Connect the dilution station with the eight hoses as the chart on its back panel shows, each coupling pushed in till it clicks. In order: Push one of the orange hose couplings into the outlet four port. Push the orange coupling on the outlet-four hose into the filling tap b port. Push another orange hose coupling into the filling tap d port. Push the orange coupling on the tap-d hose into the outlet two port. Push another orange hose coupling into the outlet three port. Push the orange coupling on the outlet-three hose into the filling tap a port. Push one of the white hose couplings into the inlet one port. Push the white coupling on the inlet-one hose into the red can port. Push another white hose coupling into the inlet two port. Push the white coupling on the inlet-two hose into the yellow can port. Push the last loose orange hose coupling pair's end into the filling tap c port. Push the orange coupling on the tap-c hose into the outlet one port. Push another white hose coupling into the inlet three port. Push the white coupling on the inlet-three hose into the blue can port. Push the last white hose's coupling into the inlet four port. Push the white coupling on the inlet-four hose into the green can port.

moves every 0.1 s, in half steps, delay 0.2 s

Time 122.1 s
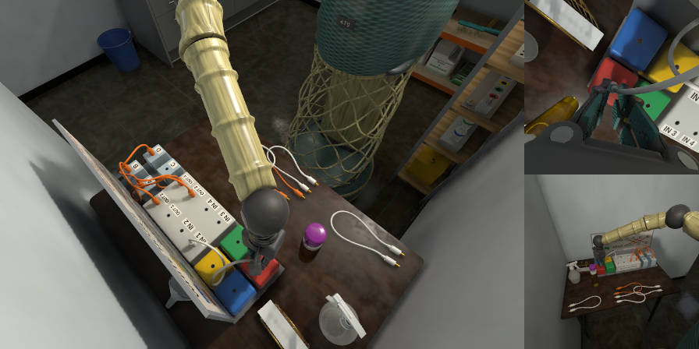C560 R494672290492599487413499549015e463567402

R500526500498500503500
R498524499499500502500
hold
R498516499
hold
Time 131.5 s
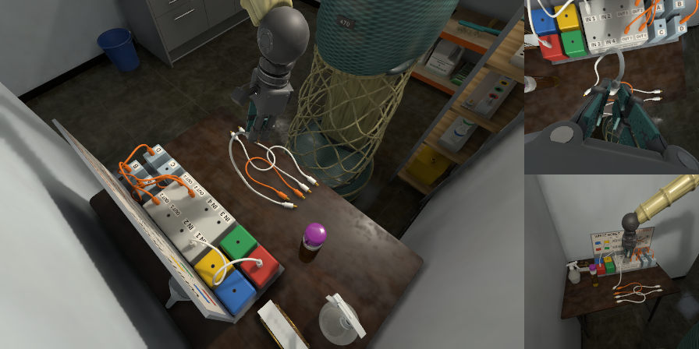C560 R487628348471595489464499593015e462503442

R403548432484474526500e504530463
R403550430484474526500
R403552430484476523500
R403550430484478520500
R408556436483478517500
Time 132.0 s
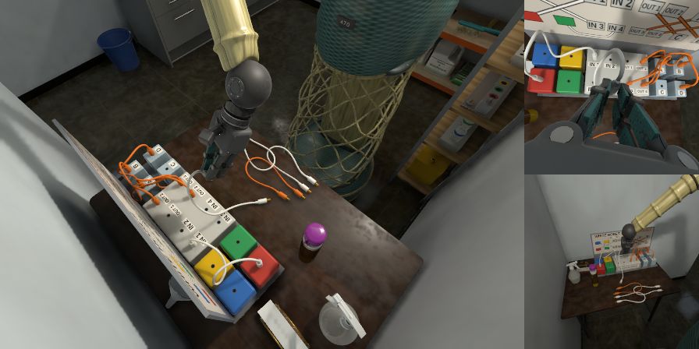C560 R461641330455584469443499582015e462513432

R428580450485480516500
R452600467486482514500e461590466
R478590483491488511500e467580474
R494564495
R503532500
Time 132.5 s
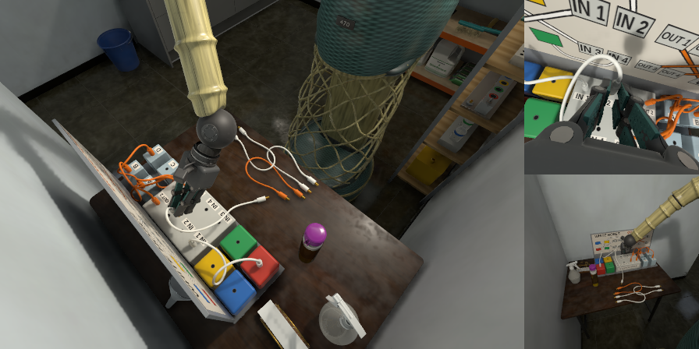C560 R442661316451572452430499571015e454532424

hold
hold
hold
hold
R500500500
